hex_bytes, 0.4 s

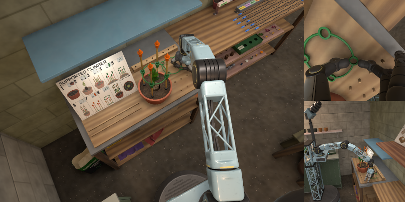R 175 1184 828, -1 100 0, 93 1 -36, 20, tips 0 -25 158, 30 116 164, 0 19 160, -30 115 165. Base. Camera 2051, -3 90 43, 100 3 0

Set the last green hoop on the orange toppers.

7FE7FF6EF800800800F7A8008227F38008147EF8007D87EE8007E581C800800800
